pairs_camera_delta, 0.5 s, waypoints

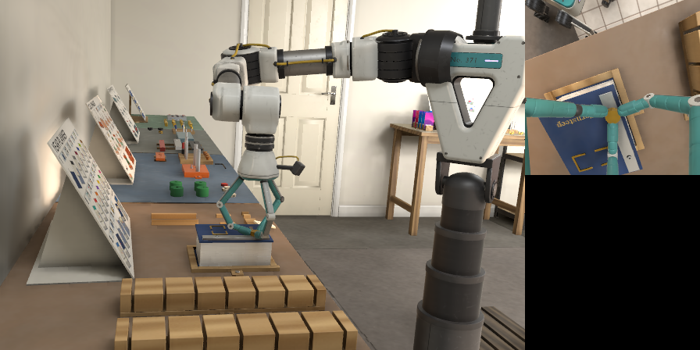R -17 147 1177, -5 98 19, -62 12 -78, 15, tips 0 -13 167, 13 7 167, -12 7 167. Base. Camera 1222, 6 -98 -19

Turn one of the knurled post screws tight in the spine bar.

position x=+0 y=-1 z=-1 rotation rx=-3.7 ry=+65.3 rz=+13.1 grip=-15 thumb thumb_x=+0 thumb_y=+8 thumb_z=-5 index index_x=-11 index_y=-6 index_z=-6 middle middle_x=+10 middle_y=-6 middle_z=-6 | base forward=+0 left=+0 turn_left=+0.0
